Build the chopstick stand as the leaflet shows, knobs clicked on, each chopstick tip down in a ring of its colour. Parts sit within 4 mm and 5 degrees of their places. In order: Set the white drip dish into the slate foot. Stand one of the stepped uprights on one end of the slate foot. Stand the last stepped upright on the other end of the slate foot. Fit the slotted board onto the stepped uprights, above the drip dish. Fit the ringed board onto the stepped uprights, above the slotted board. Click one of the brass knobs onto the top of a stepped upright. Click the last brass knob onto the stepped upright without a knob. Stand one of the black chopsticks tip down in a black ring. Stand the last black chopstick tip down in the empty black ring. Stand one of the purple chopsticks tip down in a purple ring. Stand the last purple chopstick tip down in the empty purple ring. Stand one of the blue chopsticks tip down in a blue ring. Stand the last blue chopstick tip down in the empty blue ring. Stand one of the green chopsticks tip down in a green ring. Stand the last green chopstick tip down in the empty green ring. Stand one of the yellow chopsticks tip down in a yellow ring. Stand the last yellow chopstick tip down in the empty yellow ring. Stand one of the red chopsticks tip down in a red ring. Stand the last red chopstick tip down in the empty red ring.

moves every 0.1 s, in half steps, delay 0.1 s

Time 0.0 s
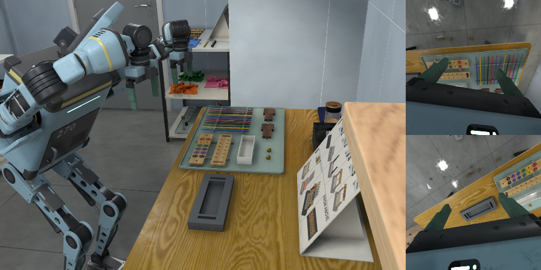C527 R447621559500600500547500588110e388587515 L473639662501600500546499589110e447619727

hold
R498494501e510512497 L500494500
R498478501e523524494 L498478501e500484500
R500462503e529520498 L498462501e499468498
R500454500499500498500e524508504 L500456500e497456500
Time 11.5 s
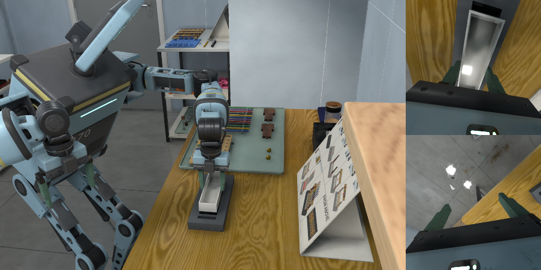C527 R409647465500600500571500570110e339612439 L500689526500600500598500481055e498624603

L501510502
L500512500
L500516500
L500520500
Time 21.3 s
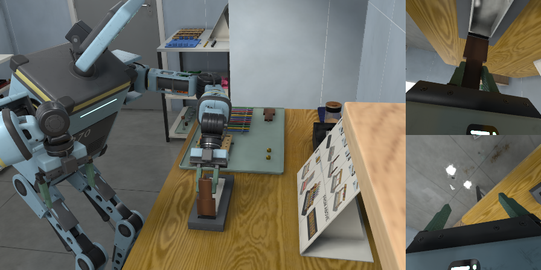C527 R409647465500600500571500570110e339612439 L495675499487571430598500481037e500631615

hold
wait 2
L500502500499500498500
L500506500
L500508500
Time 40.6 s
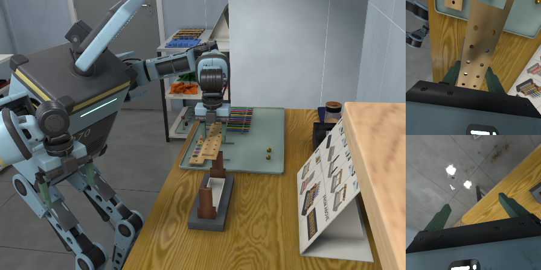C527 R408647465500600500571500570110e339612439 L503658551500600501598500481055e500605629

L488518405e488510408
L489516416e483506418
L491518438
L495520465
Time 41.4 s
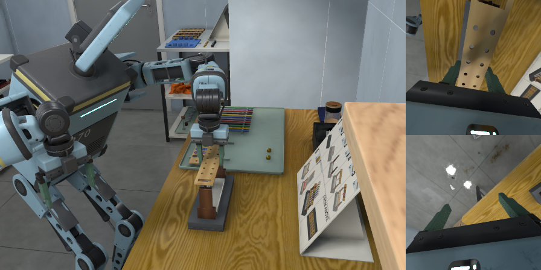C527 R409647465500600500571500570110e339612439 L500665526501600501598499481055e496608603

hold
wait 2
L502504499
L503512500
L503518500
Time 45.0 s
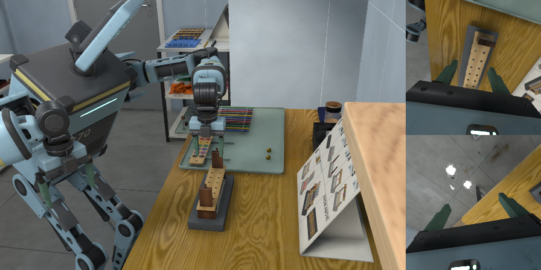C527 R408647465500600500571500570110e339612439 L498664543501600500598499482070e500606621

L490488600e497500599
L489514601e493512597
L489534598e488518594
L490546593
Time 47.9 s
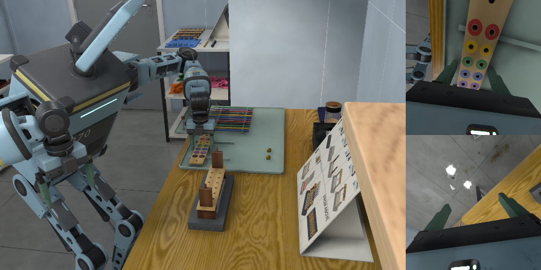C527 R408647465500600500571500570110e339612439 L491701617501600500598499481070e475625690

L500500500500500500460
L500500500500500500460
L500500500500500500490
L500492500500500500490
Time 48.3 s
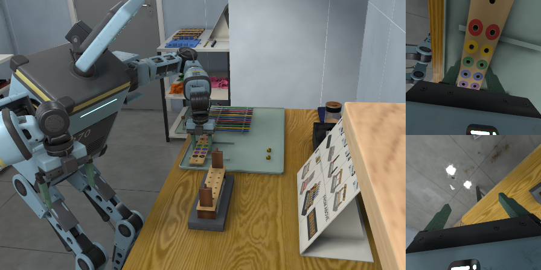C527 R408647465500600500571500570110e339612439 L491701617501600500598499481055e475625690

L498474501500500500490
L501452492
L502432473e517478486
L506424449
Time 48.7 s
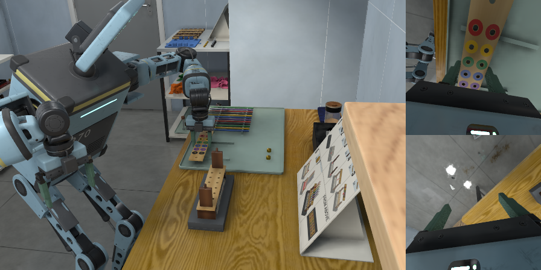C527 R408647465500600500571500570110e339612439 L491696617501600500598499481055e475624691

L508426430
L508434414
L510438407
L511444404
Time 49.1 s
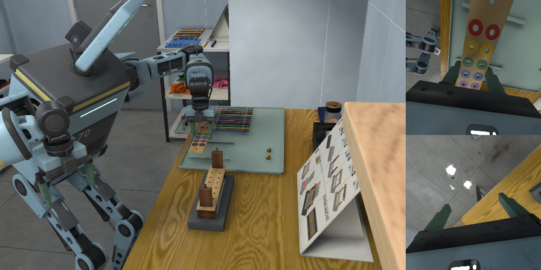C527 R408647465500600500571500570110e339612439 L492680602501600500598499481055e485618679

L510448400e547462401
L510454397
L510456397
L512458396
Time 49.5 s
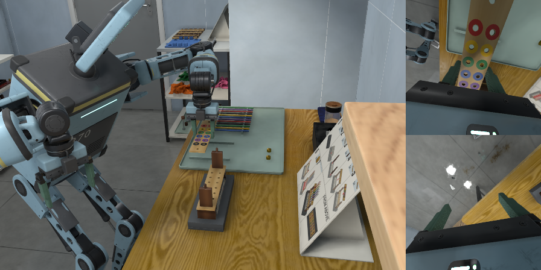C527 R408647465500600500571500570110e339612439 L494669581501600501598499481055e496611658

L512462396
L512466393e510478397
L512470393e502476396
L512478393e495480394
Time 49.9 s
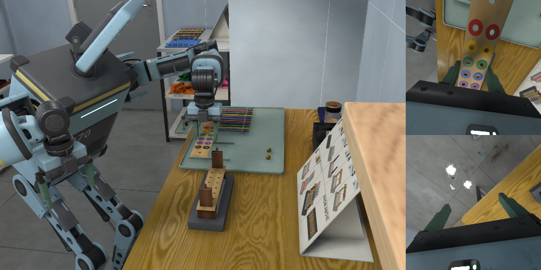C527 R408647465500600500571500570110e339612439 L497660558500600501598500481055e500606635

L511488392
L510506397
L511530414
L510540438
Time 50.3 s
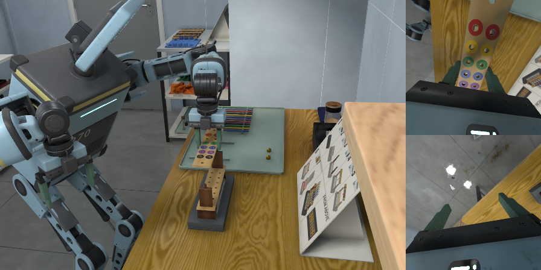C527 R408647465500600500571500570110e339612439 L499658535500600501598500481055e498604612

L507536467
L504524486
hold
L500502500
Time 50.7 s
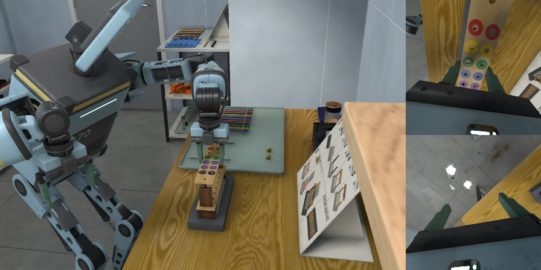C527 R408647465500600500571500570110e339612439 L500664526501600500598499481055e496608603

hold
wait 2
L501502502
L500504503
L500506503
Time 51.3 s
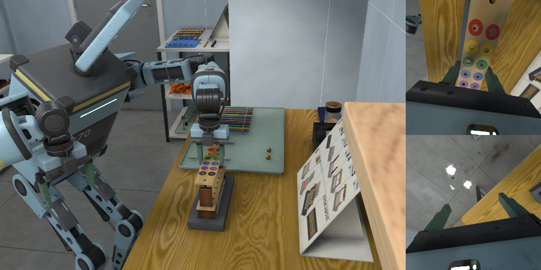C527 R408647465500600500571500570110e339612439 L500665526501600500598499481055e496608603

L500508500
L500510500
L500512500
L500512500
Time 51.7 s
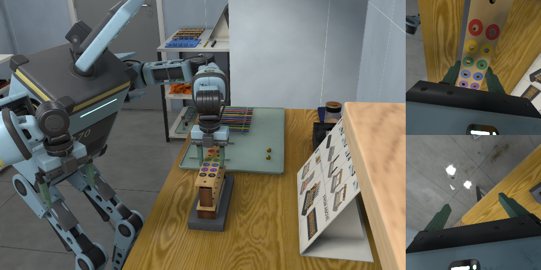C527 R408647465500600500571500570110e339612439 L500667526501600500598499481055e497609604

L500514500
L500514500
L500510500
hold
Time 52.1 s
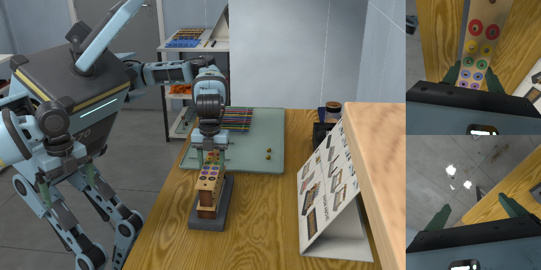C527 R408647465500600500571500570110e339612439 L500670526501600500598499481055e497611604

hold
hold
L500500500500498500515
Le499492498
hold
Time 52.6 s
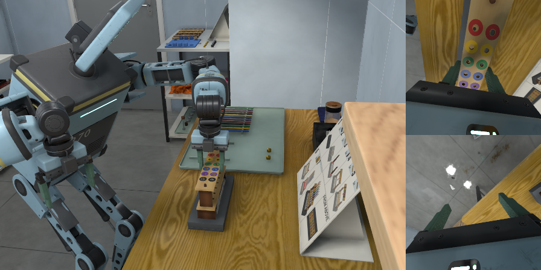C527 R408647465500600500571500570110e339612439 L500671526501600500598499482056e497611604

hold
L500492500
L500478500
L510464512
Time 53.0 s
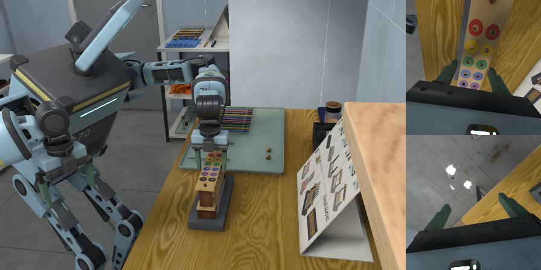C527 R408647465500600500571500570110e339612439 L500670526501600500598499482070e497610604

L527456534
L545458556
L556470570500502500500e513488564
L565486578500502500495e512492570
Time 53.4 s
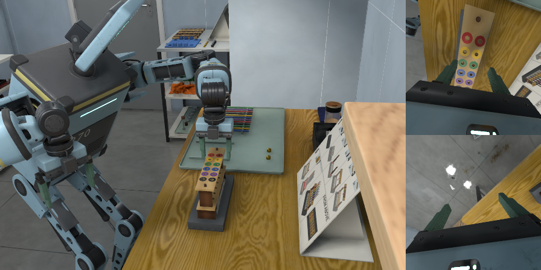C527 R408647465500600500571500570110e339612439 L506661533501600500598499482070e498607610

L566500580e511504568
L565510581501500502494e508510565
L565522581e504512566
L565524578500500500492
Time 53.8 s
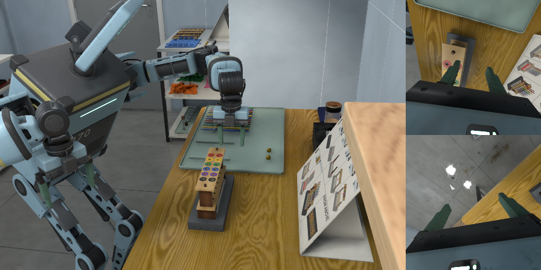C527 R408647465500600500571500570110e339612439 L518660548501600500598499481059e500607625

L564530577
L563534575
L561538574
L561544574499500498495e497520544
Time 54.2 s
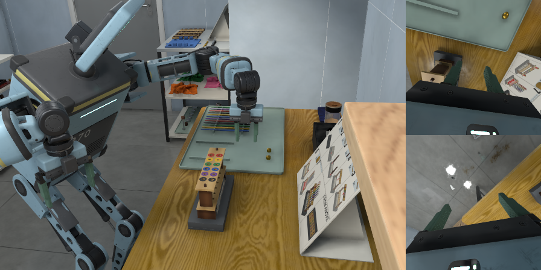C527 R408647465500600500571500570110e339612439 L534667567500600500598500481051e501611637

L560550572e497522535
L556558567500500500495e499526524
L553568563e500530516
L547566555499500498494e500528513
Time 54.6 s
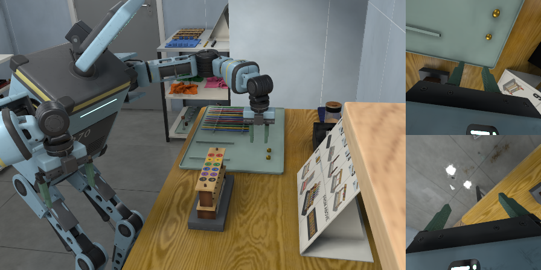C527 R408647465500600500571500570110e339612439 L546678583500600500598500481041e500617645

L540566547
L530558535
L520544525
L511524514
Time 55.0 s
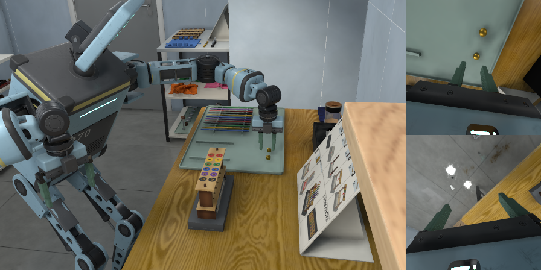C527 R408647465500600500571500570110e339612439 L555692593500600500598500481035e500623647

L507510505
hold
hold
hold
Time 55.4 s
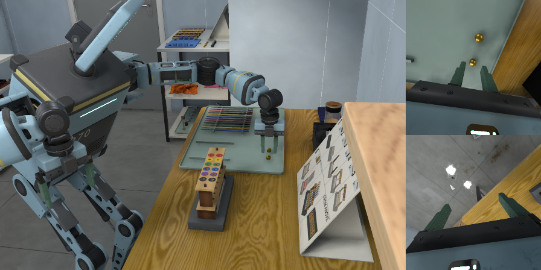C527 R408647465500600500571500570110e339612439 L556695595501600500598499481035e500625646

L498510501
L498522501
L498528501501498502500
L502526499
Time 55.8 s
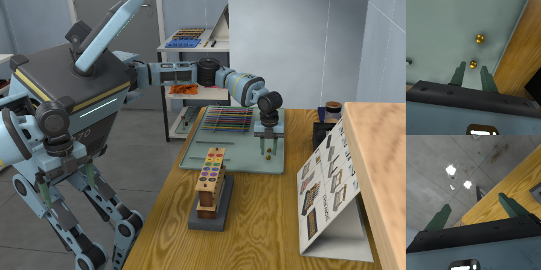C527 R408647465500600500571500570110e339612439 L556697595501600500598499481035e500626646

L502520499
L500514500
hold
hold
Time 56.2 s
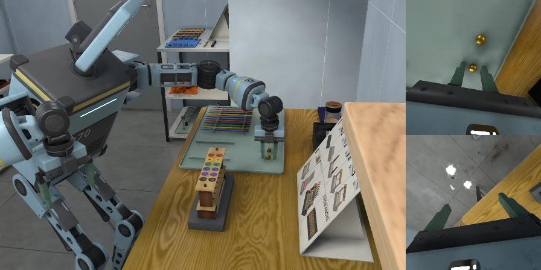C527 R408647465500600500571500570110e339612439 L556702595500600501598500482035e500628645

hold
L500500500500500500465
hold
hold
hold
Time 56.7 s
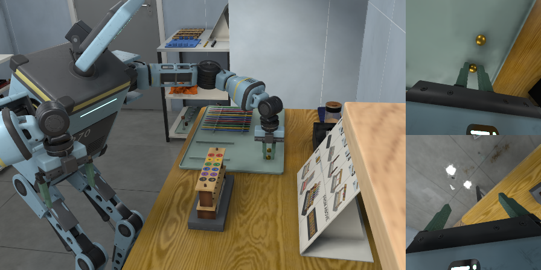C527 R408647465500600500571500570110e339612439 L556702595500600501598500482017e500628645

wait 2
L500492500
L499476498
L494456492
L484440477e501466502
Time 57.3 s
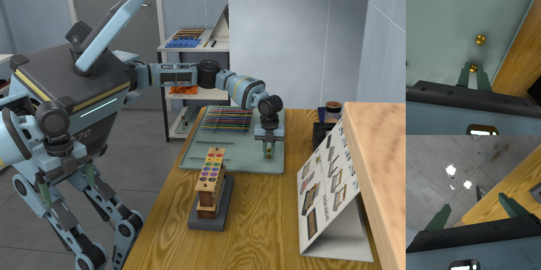C527 R408647465500600500571500570110e339612439 L556701595500600501598500482017e500627645

L469438455
L456446433
L449458420
L445462416
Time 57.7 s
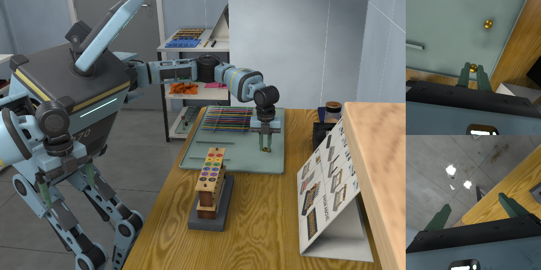C527 R408647465500600500571500570110e339612439 L552689588501600500598500482017e500621644

L444466414e505478455
L444466414
L445466416
L445466416
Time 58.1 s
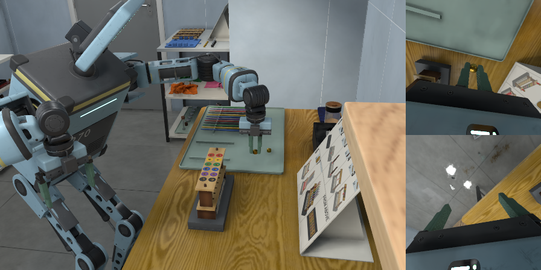C527 R408647465500600500571500570110e339612439 L539680567501600500598499482017e501617635

L445466416e498482437
L444466414e495476433
L447466414
L447466414
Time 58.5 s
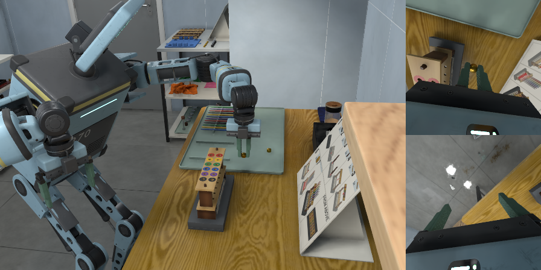C527 R408647465500600500571500570110e339612439 L527673549500600500598500482017e501613622

L444466414
L444466414
L447468414e473482419
L446472413e465480415
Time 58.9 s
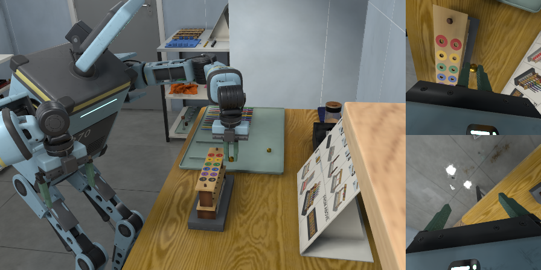C527 R409647465500600500571500570110e339612439 L516666532500600500598500482017e498610606

L444478411e460486412
L443486413e456498413
L447492417e452500421
L454506427e451506426
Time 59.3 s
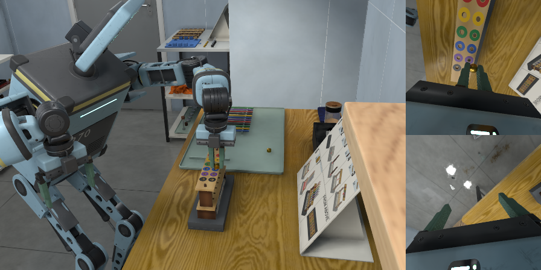C527 R408647465500600500571500570110e339612439 L503660511500600500598500482017e489607587

L466514445
L481520469
L493516488
hold
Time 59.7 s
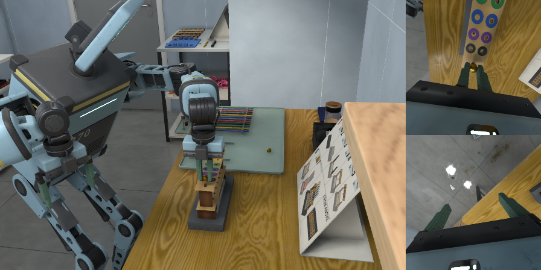C527 R408647465500600500571500570110e339612439 L495662499500600500598500482017e481609576

hold
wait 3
L500502500
L500504500502500499500
L500508500
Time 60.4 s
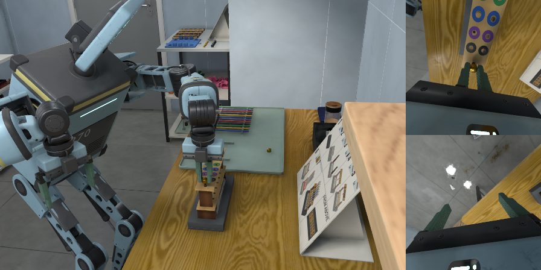C527 R408647465500600500571500570110e339612439 L495664499500600500598500482017e481610575

L500508500
L500508500
L500510500
L500510500
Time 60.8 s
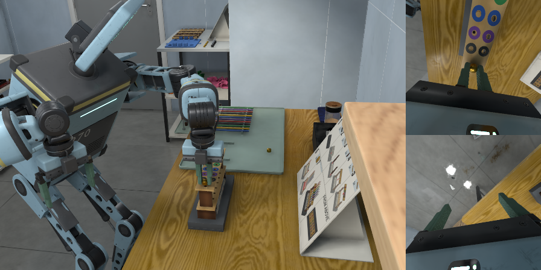C527 R408647465500600500571500570110e339612439 L495665499501600500598499482017e481611575

L500510500
L500512500
L500514500
L500518500
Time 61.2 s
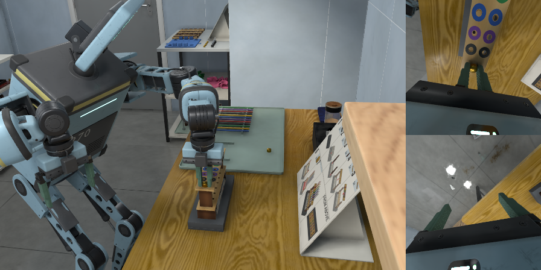C527 R408647465500600500571500570110e339612439 L495667499501600500598499482017e481612575

L500522500
L501522502
hold
L501514502
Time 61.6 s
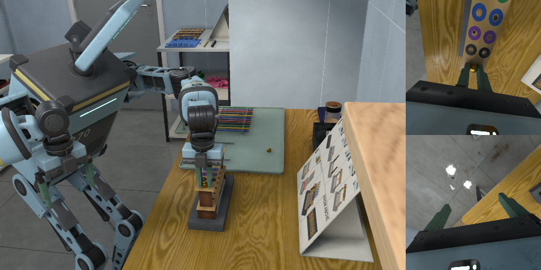C527 R408647465500600500571500570110e339612439 L495667499501600500598499482017e481612575

L500508500
L500500500
L500494500
L501492502
